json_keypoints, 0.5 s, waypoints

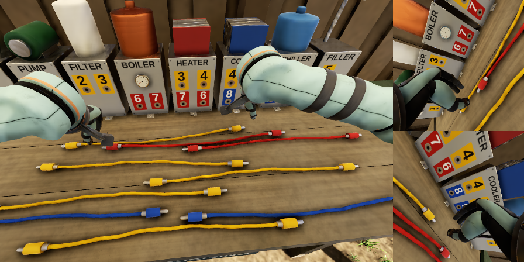R 625 -154 91, 7 -34 -94, 100 6 5, 22, tips 13 22 105, 18 56 105, 4 57 105. L 533 259 89, 3 34 -94, -100 -5 -5, 22, tips 13 -22 104, 18 -56 105, 4 -57 105. Base. Head 0 27. Camera 251 1 392, 70 0 -71, 0 -100 0
{"right": {"points": [616.7, -113.2, 203.6, 603.7, -155.6, 90.1, 645.8, -153.2, 92.2], "thumb": [12.6, 21.9, 104.6], "index": [17.7, 56.5, 105.3], "middle": [3.5, 56.9, 105.0]}, "left": {"points": [530.0, 217.5, 202.1, 512.2, 257.7, 88.5, 554.3, 260.0, 90.5], "thumb": [12.7, -21.8, 104.3], "index": [17.7, -56.4, 105.3], "middle": [3.6, -56.7, 105.0]}, "base": [0.0, 0.0, 0.000], "head": [0.001, 0.473]}

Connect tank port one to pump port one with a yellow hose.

{"right": {"points": [616.5, -113.4, 203.7, 603.5, -155.7, 90.2, 645.7, -153.3, 92.4], "thumb": [12.9, 22.2, 104.3], "index": [17.7, 56.8, 105.2], "middle": [3.5, 57.3, 105.1]}, "left": {"points": [529.9, 217.2, 202.1, 512.1, 257.6, 88.6, 554.2, 259.9, 90.6], "thumb": [12.9, -22.3, 104.4], "index": [17.7, -56.8, 105.2], "middle": [3.6, -57.2, 105.1]}, "base": [0.0, 0.0, 0.092], "head": [0.002, 0.474]}
